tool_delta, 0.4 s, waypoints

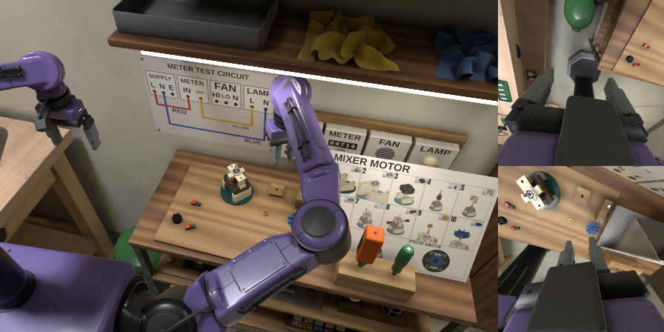R 93 705 665, -1 100 0, 96 0 27, 29. L -438 653 670, 0 100 0, 99 0 -16, 94. Base. Camera 947, 0 74 67, 100 0 0

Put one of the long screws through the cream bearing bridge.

R480571544500499472500 L500500500 B500500500
